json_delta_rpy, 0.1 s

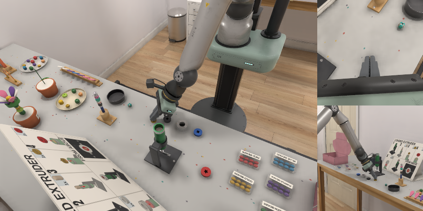R 585 -119 25, 34 -44 -83, -79 -61 0, 1. Camera 946 191 611, -53 -41 -74, -52 85 -9

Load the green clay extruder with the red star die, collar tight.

{"arm": {"grip": 0.00}}
